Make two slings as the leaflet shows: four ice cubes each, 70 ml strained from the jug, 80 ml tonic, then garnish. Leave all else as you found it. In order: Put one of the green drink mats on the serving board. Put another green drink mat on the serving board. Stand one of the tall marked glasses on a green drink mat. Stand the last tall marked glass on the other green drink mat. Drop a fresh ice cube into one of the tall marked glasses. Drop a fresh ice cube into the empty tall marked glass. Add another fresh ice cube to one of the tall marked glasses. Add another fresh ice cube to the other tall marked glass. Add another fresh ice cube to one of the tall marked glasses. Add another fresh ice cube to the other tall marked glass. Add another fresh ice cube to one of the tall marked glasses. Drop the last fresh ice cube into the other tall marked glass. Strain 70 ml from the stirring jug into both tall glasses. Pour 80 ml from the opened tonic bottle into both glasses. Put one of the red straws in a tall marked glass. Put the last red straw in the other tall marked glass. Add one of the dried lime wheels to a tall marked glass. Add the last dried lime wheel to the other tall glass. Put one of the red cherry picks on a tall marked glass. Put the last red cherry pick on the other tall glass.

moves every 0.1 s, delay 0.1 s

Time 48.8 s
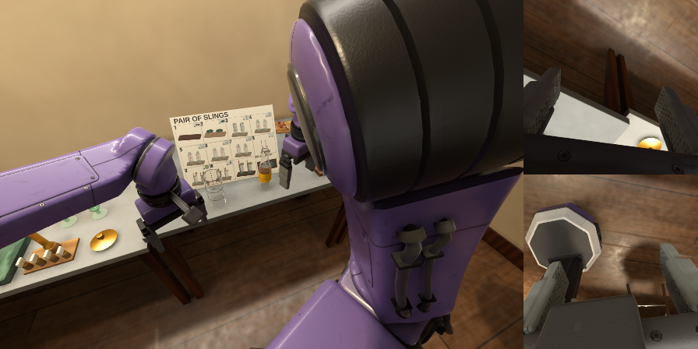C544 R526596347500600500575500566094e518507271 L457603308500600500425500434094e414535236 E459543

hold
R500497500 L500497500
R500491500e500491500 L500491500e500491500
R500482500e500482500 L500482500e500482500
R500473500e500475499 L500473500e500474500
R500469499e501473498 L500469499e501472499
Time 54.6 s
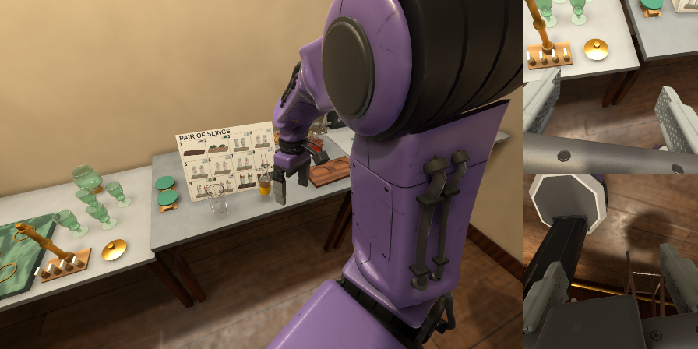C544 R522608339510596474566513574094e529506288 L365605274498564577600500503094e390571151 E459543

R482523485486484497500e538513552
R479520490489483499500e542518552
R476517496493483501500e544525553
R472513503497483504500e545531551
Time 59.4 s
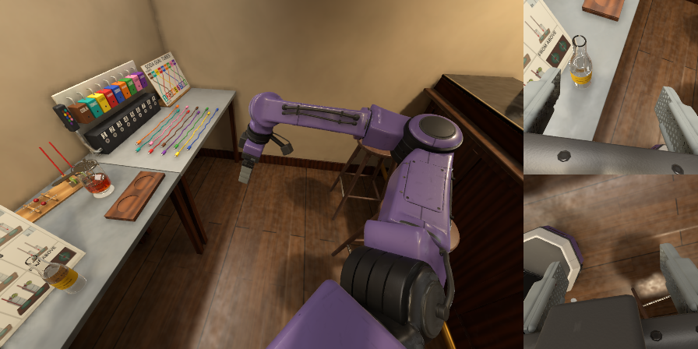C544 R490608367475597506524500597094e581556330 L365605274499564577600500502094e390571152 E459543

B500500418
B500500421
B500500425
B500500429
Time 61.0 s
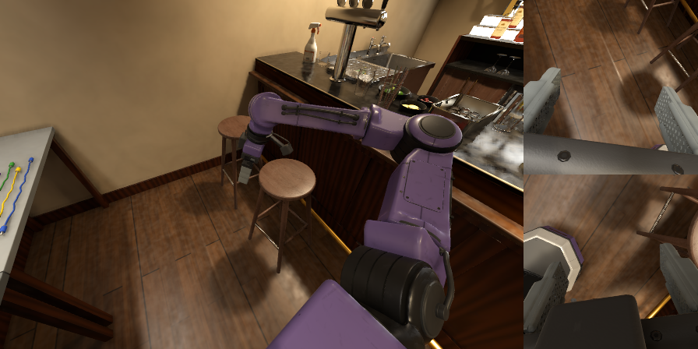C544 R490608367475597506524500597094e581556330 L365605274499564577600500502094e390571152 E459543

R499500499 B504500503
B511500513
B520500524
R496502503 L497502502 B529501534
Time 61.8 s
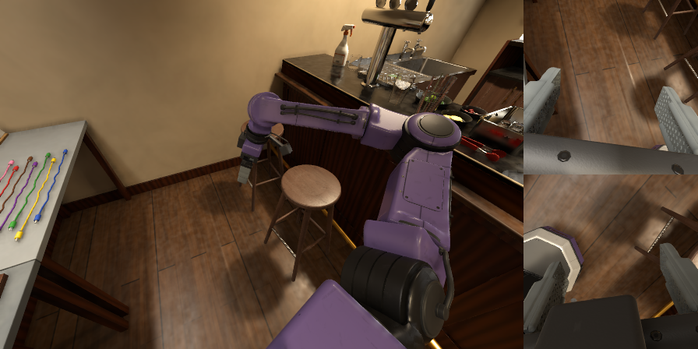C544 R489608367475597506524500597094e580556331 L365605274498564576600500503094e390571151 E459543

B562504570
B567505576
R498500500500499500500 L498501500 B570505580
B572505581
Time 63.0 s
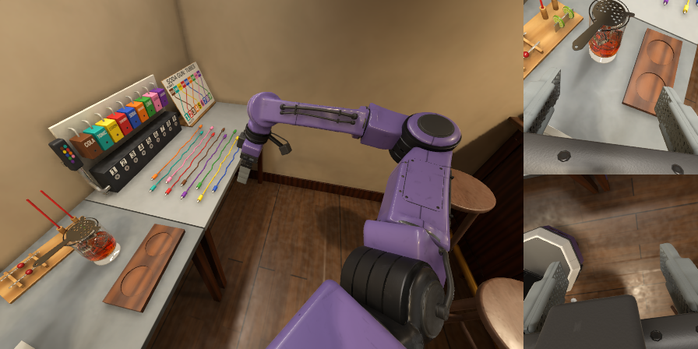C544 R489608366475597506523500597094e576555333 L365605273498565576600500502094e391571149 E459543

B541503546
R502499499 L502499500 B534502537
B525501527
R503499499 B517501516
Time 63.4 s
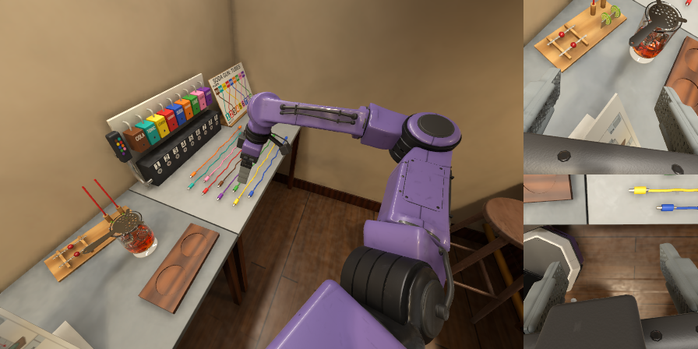C544 R490608366475597506523500597094e581555330 L365605273498564576600500502094e391571151 E459543

R505499498500501501500 L503498500 B508501509
hold
R503499498
R501499499
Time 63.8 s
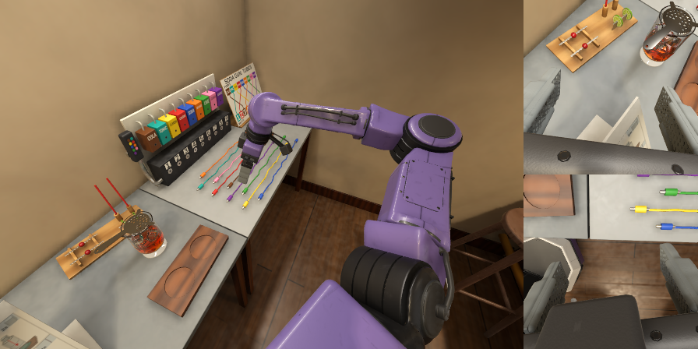C544 R490608367475597506524500597094e581556330 L365605274498564577600500502094e390571151 E459543

hold
hold
hold
hold
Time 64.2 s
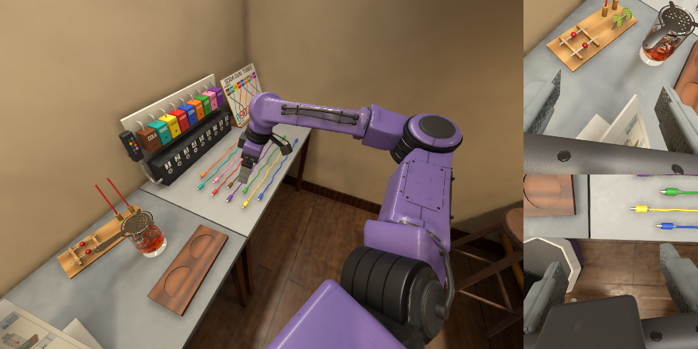C544 R490608367475597506524500597094e581556330 L365605274498564577600500502094e390571151 E459543

hold
hold
hold
B500500500
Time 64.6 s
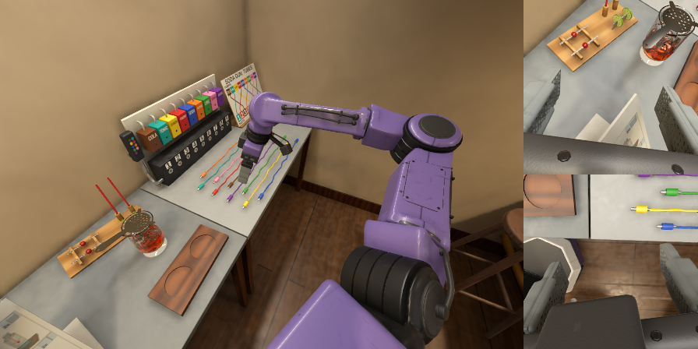C544 R490608367475597506524500597094e581556331 L365605274498564577600500502094e390571152 E459543

E512502
E537505
E571509
E604513
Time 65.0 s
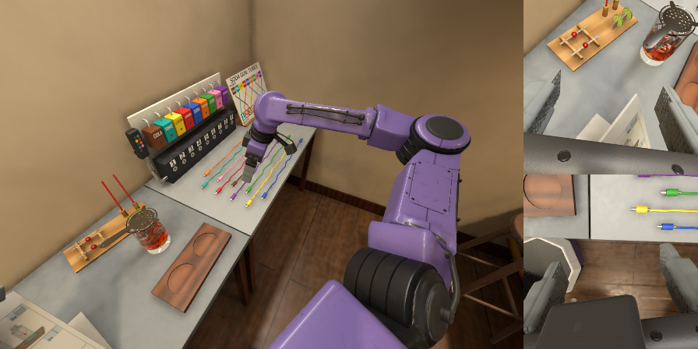C544 R496608367475597507528500596094e586556327 L367605280502564577600500498094e387571157 E462544

E630516
E643517
E643517
E629516
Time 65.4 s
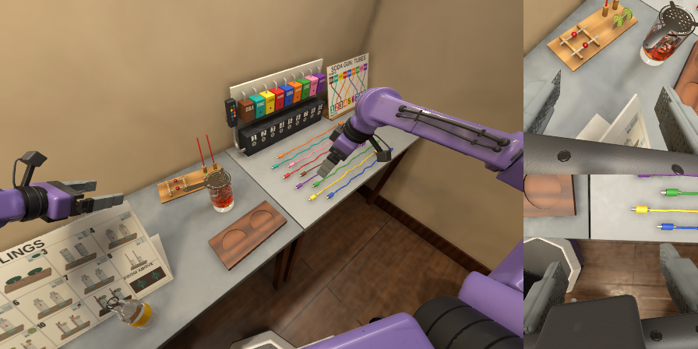C548 R563606354481597518570500572094e623554277 L408604338537564567587500451094e368569220 E490547

E603513
E567508
hold
hold
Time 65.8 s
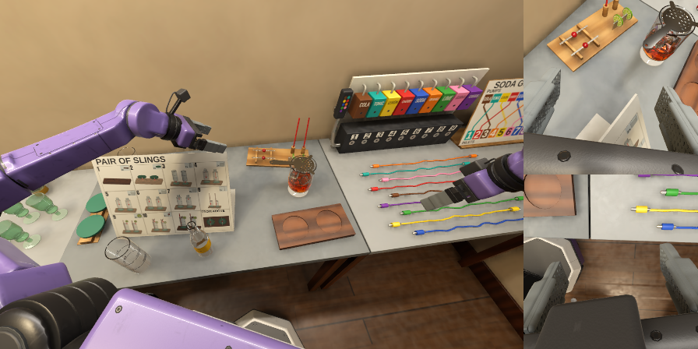C551 R617605310492597525596500529094e633553213 L473602370565564541553500415094e381568286 E518551

hold
hold
hold
hold
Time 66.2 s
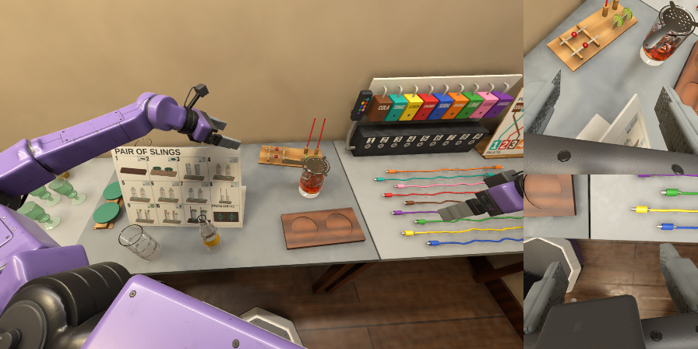C551 R619605307493597525596500526094e632553209 L477602371566564539551500414094e383568289 E520551

L492500502499500501500
L481501505498500502500
L462501511497499505500
L446501515496499507500
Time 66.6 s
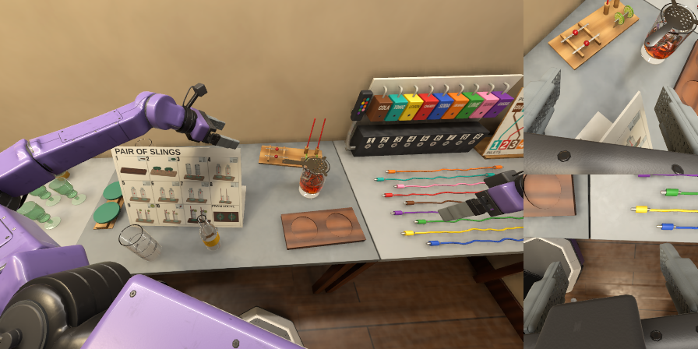C551 R619605307493597525596500526094e632553209 L475602372565565538551500414094e382568289 E520551

L432500520495498509500
L426500521494498510500
L423500522494498510500
L423501522493498510500
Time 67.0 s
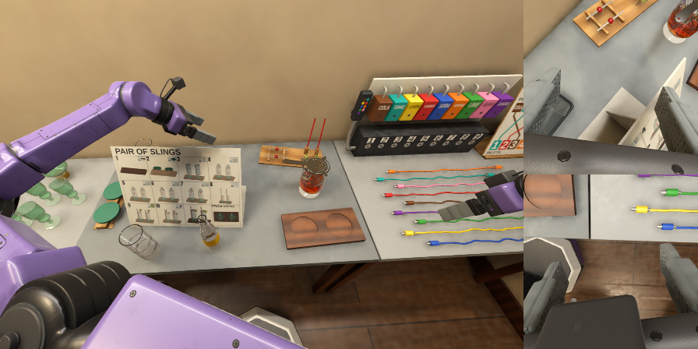C551 R619605307493597525596500526094e632553209 L455602378558573536552500415094e381570286 E520551

L422500523493498510500
L422500522493498511500
L422500517494498511500
L423501510494498511500
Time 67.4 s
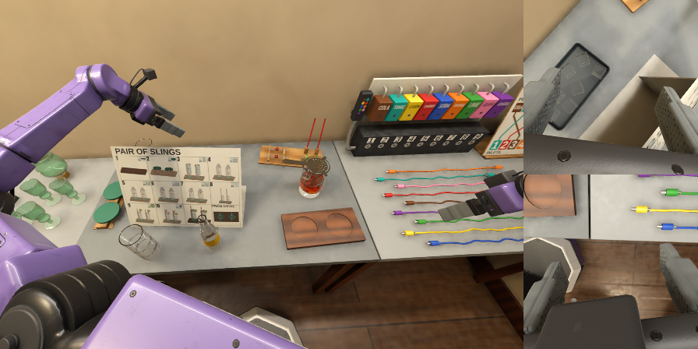C551 R619605307493597525596500526094e632553209 L425603386548583530554499416094e382567288 E520551

L424501498494498511500
L424501487493498511500
L425501476493497511500
L425500469493497511500
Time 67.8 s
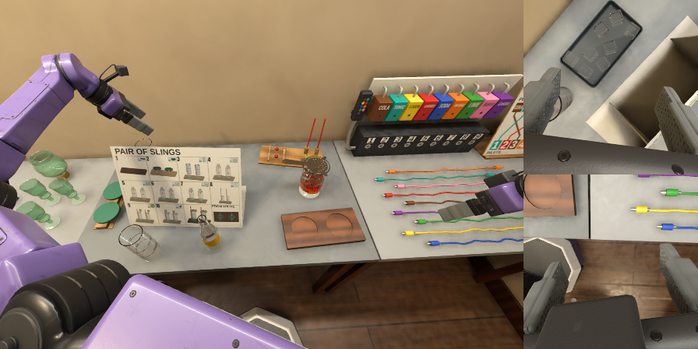C551 R619605307493597525596500526094e632553209 L402603386538589525556500417094e383567289 E520551

L426502465493498510500
L428504465493498510500
L435513469493498510500
L443524474492498511500
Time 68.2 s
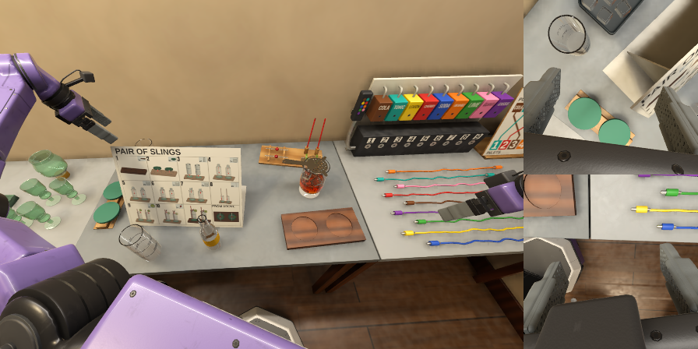C551 R619605307493597525596500526094e632553209 L377603375527594519558500418094e380569284 E520551

L456541481492498511500
L466556487492498511500
L475568493492498511500
L480573496493498510500
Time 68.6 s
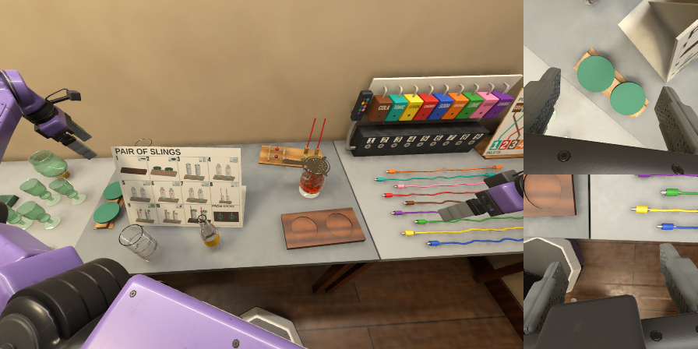C551 R619605307493597525596500526094e632553210 L360615367516598511560500420094e379572283 E520551

L483574498493498510500
L485570498494498509500
L488555498496498507500
L491539499498499505500
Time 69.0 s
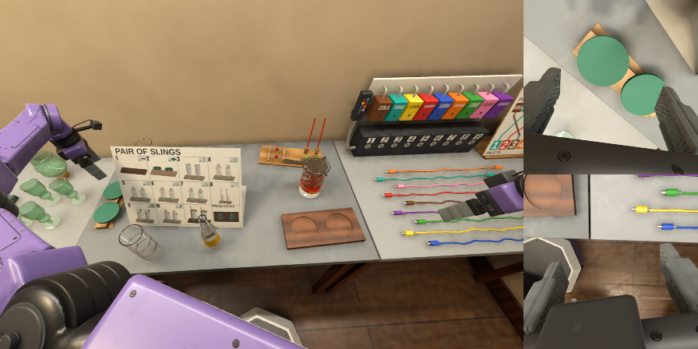C551 R619605307493597525596500526094e632553209 L354640366505600502562499421094e382571288 E520551

L495521500
L498509500500500502500
hold
hold
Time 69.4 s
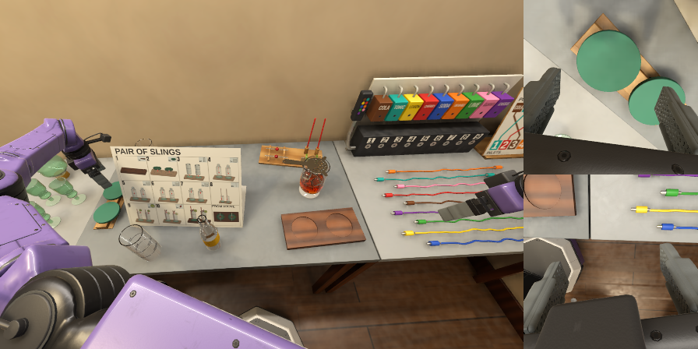C551 R619605307493597525596500526094e632553209 L352651366500600500562500422094e385571292 E520551

hold
L500506500
L500514501
L499528501
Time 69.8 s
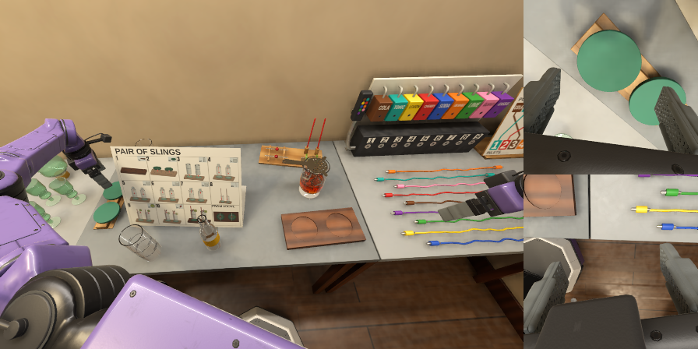C551 R619605307493597525596500526094e632553209 L352651366500600500562500422094e384571292 E520551

L499539501
L499543501
L499540501
L500530501
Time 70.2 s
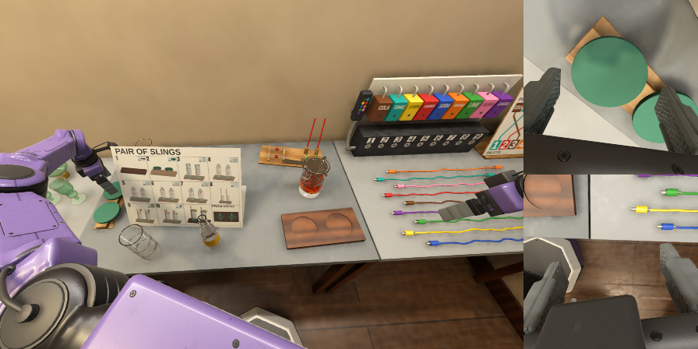C551 R619605307493597525596500526094e632553209 L352664366500600500562500422094e390577300 E520551

L500519500
hold
hold
L500500500
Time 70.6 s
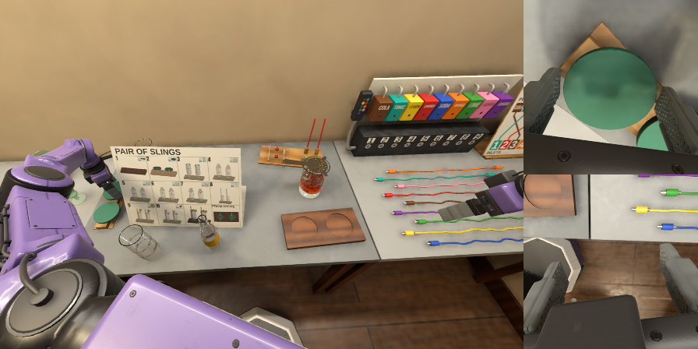C551 R619605307493597525596500526094e632553209 L352671366500600500562500422094e392580301 E520551

L500500500500500499460
L500500500500500499460
L500500500500500500460
L500500500500500500490
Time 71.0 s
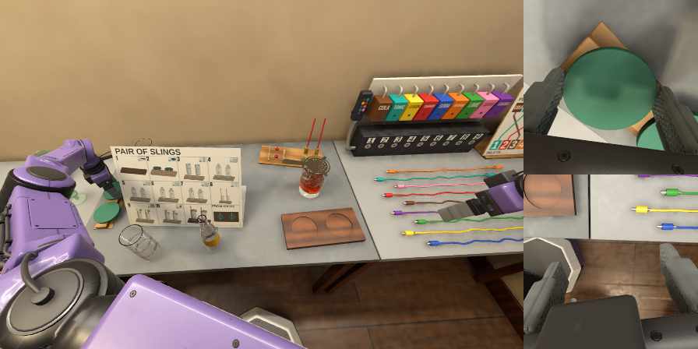C551 R619605307493597525596500526094e632553209 L352671366500600500563500422088e393581302 E520551

L500500500500500500490
L500500500500500500490
hold
hold
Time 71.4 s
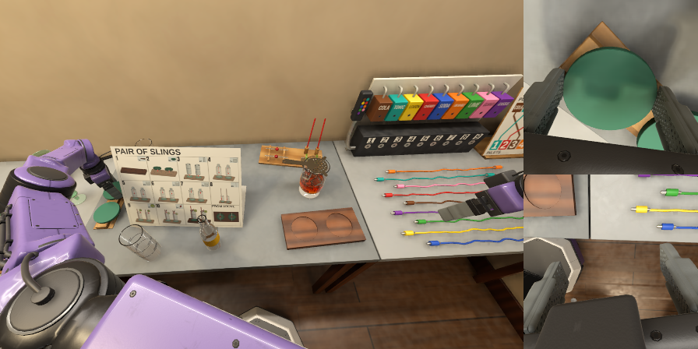C551 R619605307493597525596500526094e632553209 L351671366500600500563500422088e393581302 E520551

hold
hold
L500495500
L499487500500501500500
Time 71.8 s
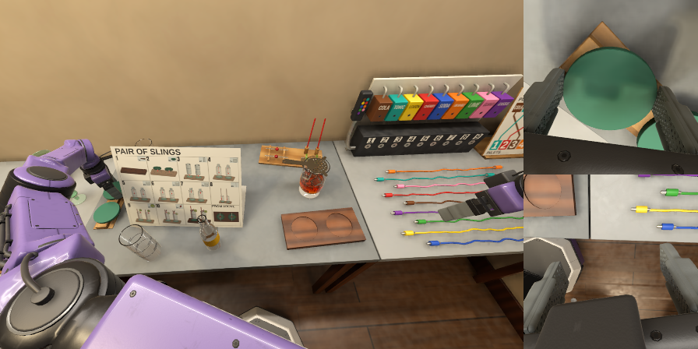C551 R619605307493597525596500526094e632553209 L352671366500600500562500422088e392580302 E520551

L498470501500503500500
L496453502500506500500
L496436504500509500500
L494427504499512500500
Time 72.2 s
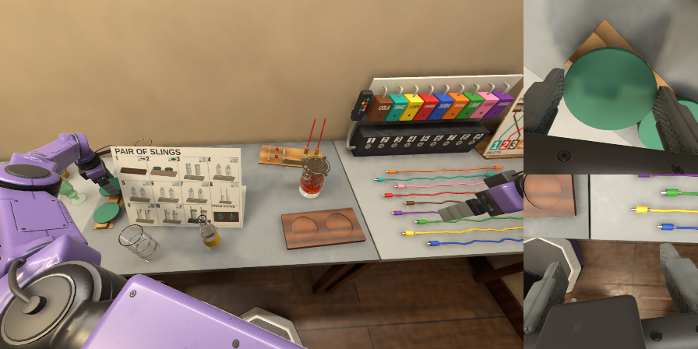C551 R619605307493597525596500526094e632553209 L351662367500600500560500420088e390576299 E520551

L494422505499514500500
L493421505499514500500
L494421506499514500500
L496422505499514500500
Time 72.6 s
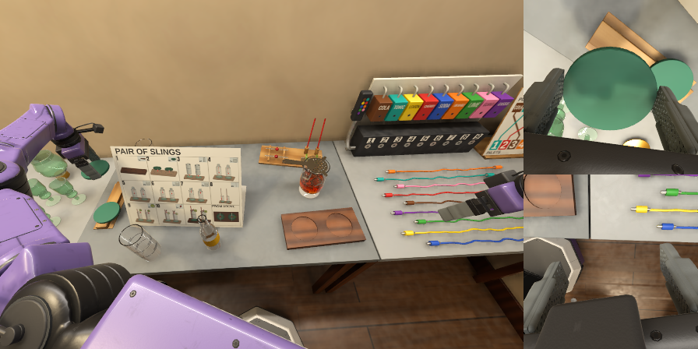C551 R619605307493597525596500526094e632553209 L349637369500600500547500412088e386568295 E520551

L505429504499514500500
L518438503500514500500e500482497
L536453502500514500500e491490484
L552466500500514500500e485501480
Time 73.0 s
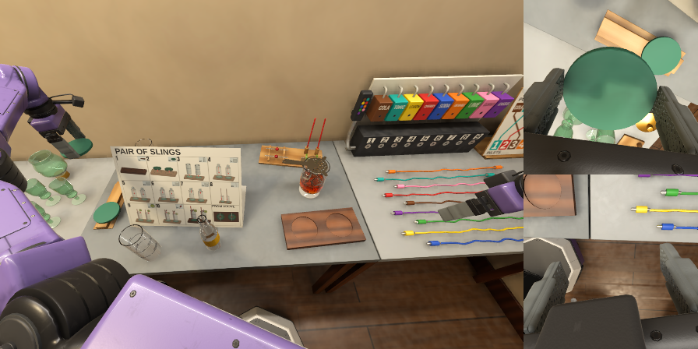C551 R619605307493597525596500526094e632553209 L350612370500600500532500405088e388560295 E520551

L566476499499514500500
L575483498499514499500
L579485498499514499500
L581486497500514499500
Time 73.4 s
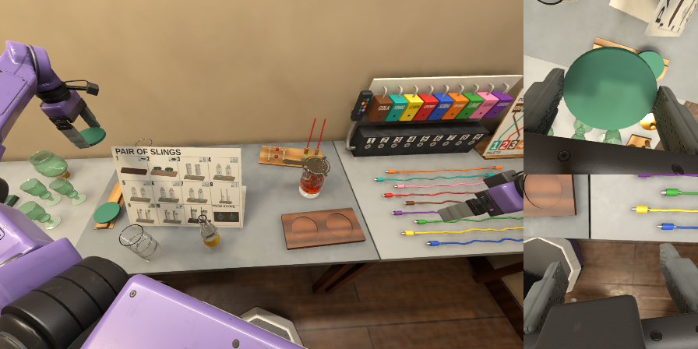C551 R619605307493597525596500526094e632553210 L369603371499600500516500401088e383562289 E520551

L581486497500514499500
L581487497500514499500
L580487497499514499500
L580488497499514499500
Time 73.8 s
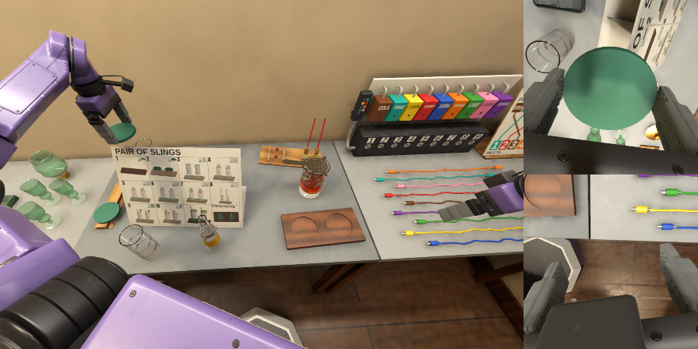C551 R619605307493597525596500526094e632553209 L396598370499600501499500400088e383560289 E520551

L580488495499514499500
L580490492500515499500
L577492485500515499500
L574496476500514499500
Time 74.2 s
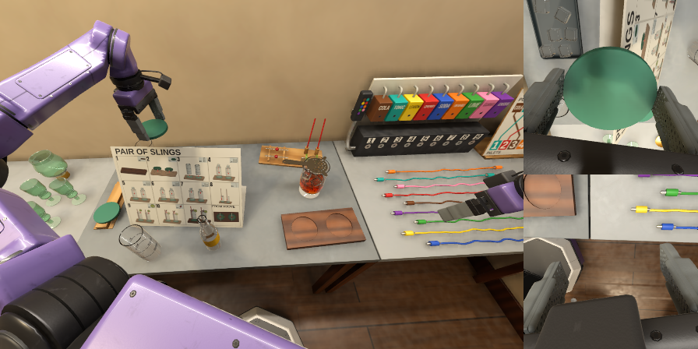C551 R619605307493597525596500526094e632553209 L423594369499600500483500401088e388553294 E520551

L570500466499514499500
L567503458499514499500
L565506453499515499500
L564507451499514499500
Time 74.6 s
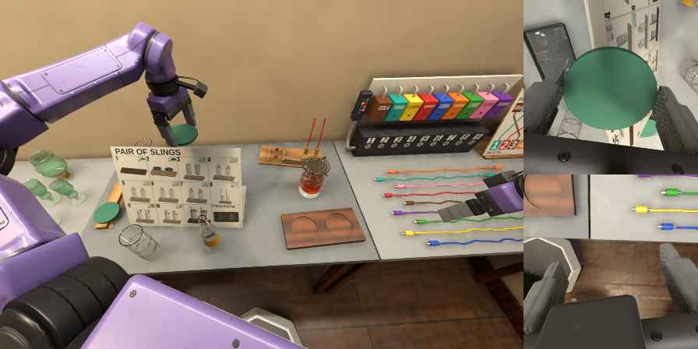C551 R619605307493597525596500526094e632553209 L447594359499600500467500406088e392549297 E520551

L564507450499514499500
L564507449499514499500e521491516
L565507449499515499500
L564508450499515499500
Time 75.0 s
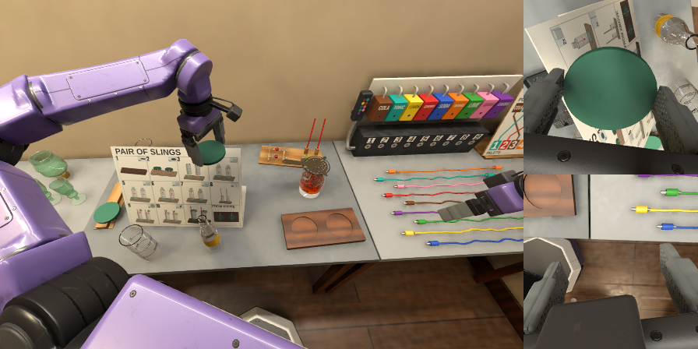C551 R619605307493597525596500526094e632553209 L469596343499600500451500413088e397545301 E520551

L563510453499514499500
L562515457499514499500
L560525467499514499500
L558536477499514499500
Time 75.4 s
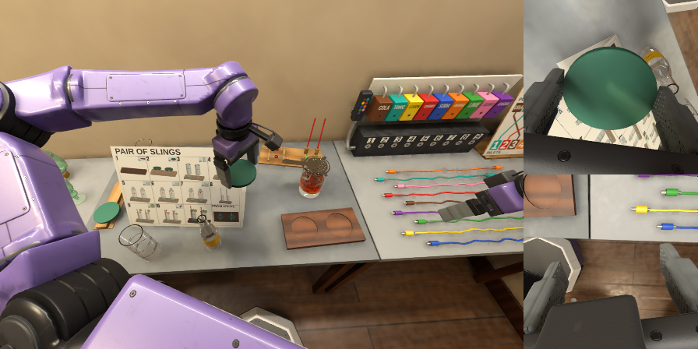C551 R619605307493597525596500526094e632553210 L490599328499600500438500422088e409540308 E520551

L555548489499514499500
L553556497499514499500
L551561502500515498500
L550563503500515498500
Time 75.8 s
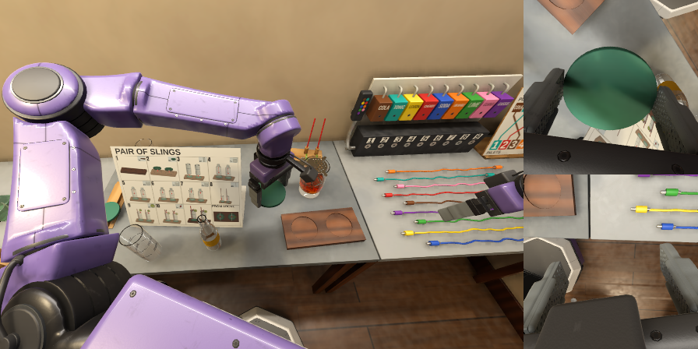C551 R619605307493597525596500526094e632553209 L509613323499600500426499433088e428542317 E520551

L550564504500515498500
L550564504500514499500
L550562504500513499500
L546558503500513499500
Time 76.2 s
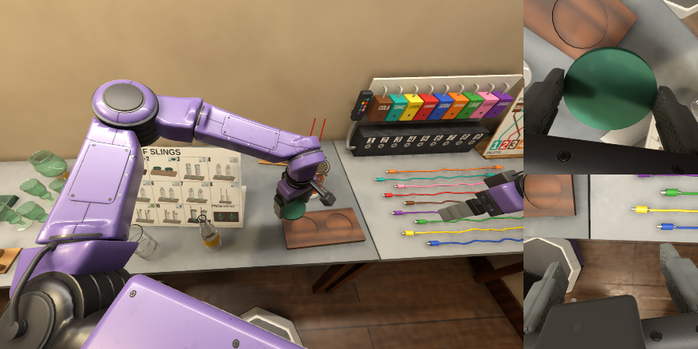C551 R619605307493597525596500526094e632553209 L526634324499600500415499447088e447552323 E520551

L537546502500510499500
L526532501500508499500
L514517500
L506508499
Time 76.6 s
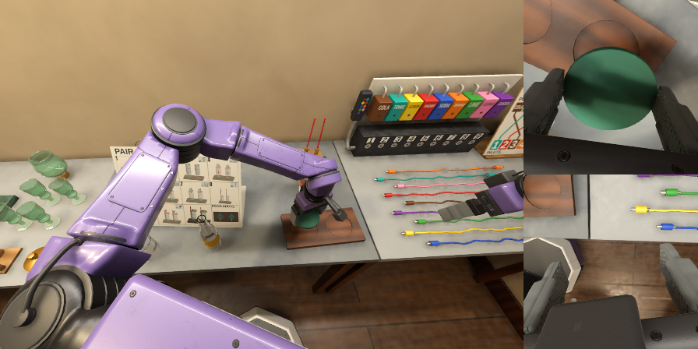C551 R619605307493597525596500526094e632553209 L539651326499600500409499458088e462562323 E520551

hold
hold
hold
L500506499
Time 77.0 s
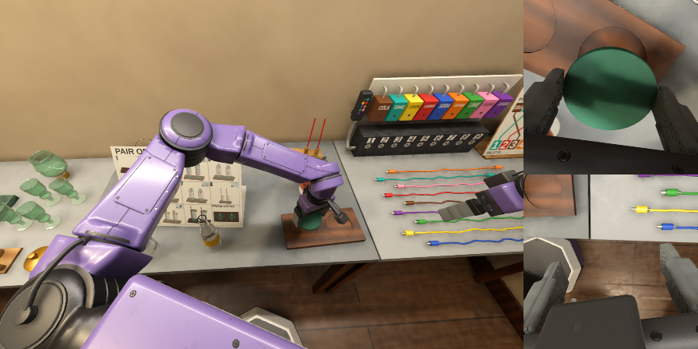C551 R619605307493597525596500526094e632553209 L541653326500600500408500460088e464564323 E520551

L500513499
L499526499
L499536499
L499540498
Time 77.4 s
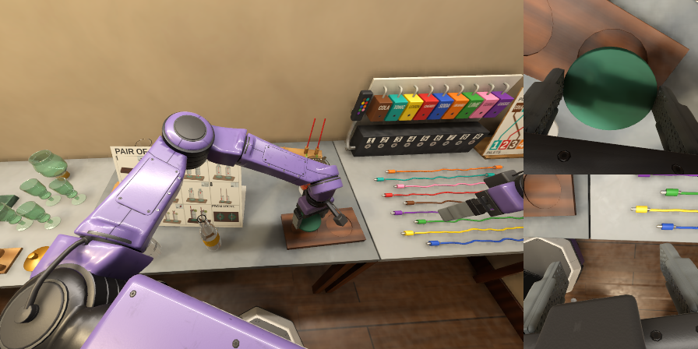C551 R619605307493597525596500526094e632553209 L541657326500600500408500460088e465566323 E520551

L499536498501500499500
L499526499
L499516500500500499510
L500507500500500500500
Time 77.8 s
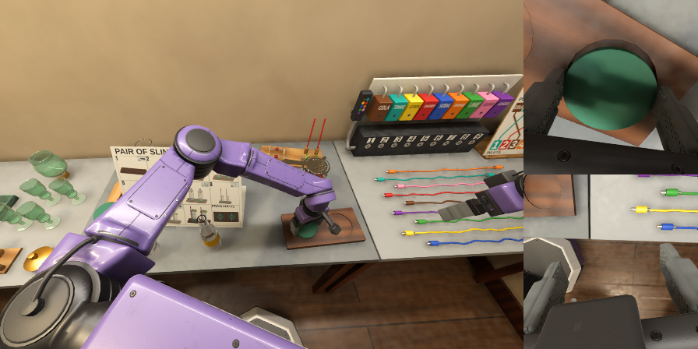C551 R619605307493597525596500526094e632553209 L541670325500600500409500460088e467574322 E520551

hold
hold
hold
L500500500
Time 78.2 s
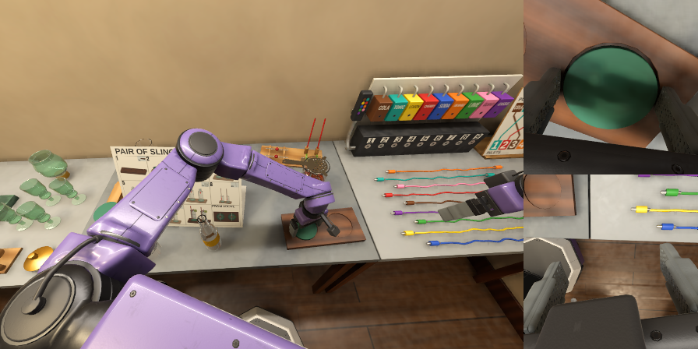C551 R619605307493597525596500526094e632553209 L541671325500600500409500460094e468575322 E520551

hold
hold
L500495499
L499487499
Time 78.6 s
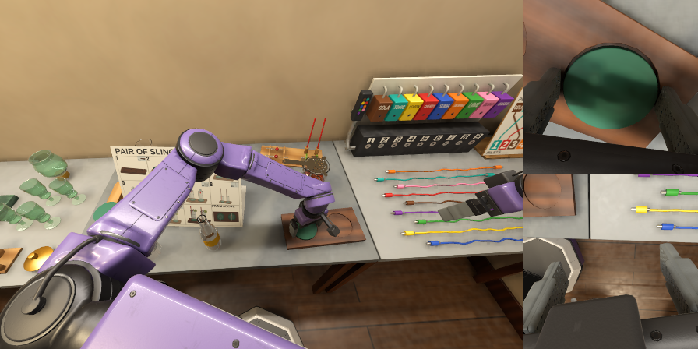C551 R619605307493597525596500526094e632553209 L541671325500600500409500460094e468575322 E520551

L493473501499498500500
L484461503498495499500
L470450507497491499500
L458444510495488499500
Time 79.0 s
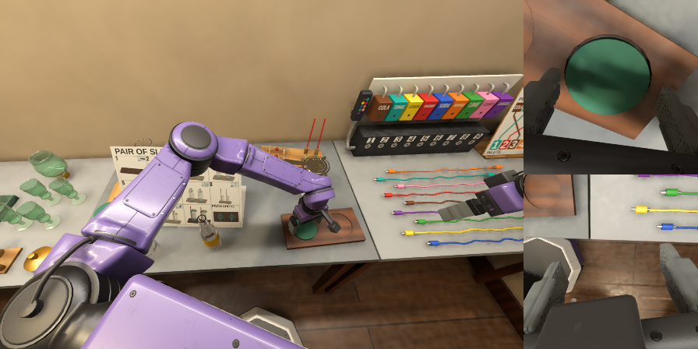C551 R619605307493597525596500526094e632553209 L539664325500600499409500458094e464570323 E520551

L450441511494486499500
L447440512493485499500
L446441511493484499500
L445442511494484499500
